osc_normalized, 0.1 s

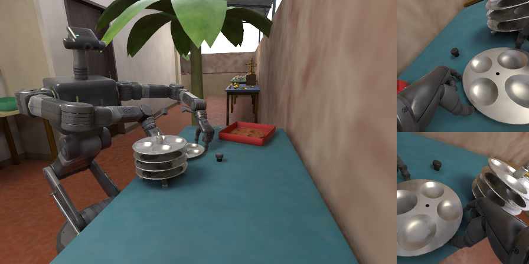R 472 128 16, 7 20 -98, 94 -34 -1, 53, tips 15 0 124, 15 94 126, 6 44 74, -10 40 66, -21 39 59. L 542 317 16, -8 -19 -98, -94 35 0, 52, tips 15 -1 124, 15 -94 126, 7 -44 74, -9 -40 66, -21 -40 59. Base. Camera 1155 -502 407, -58 76 -30, 80 60 -3

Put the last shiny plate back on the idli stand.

[0.013, 0.022, -0.006, 0.000, 0.000, 0.000, -0.07, 0.000, 0.010, 0.000, 0.000, 0.000, 0.000, 0.006, 0.000, 0.005, 0.000, 0.000, 0.000, 0.000, 0.000, 0.000, -0.011, -0.017, -0.004, 0.000, 0.000, 0.000, -0.01, 0.000, -0.009, 0.000, 0.000, 0.020, 0.000, -0.003, 0.000, 0.008, 0.000, 0.000, 0.000, 0.000, 0.000, 0.000, 0.000, 0.000, 0.000]
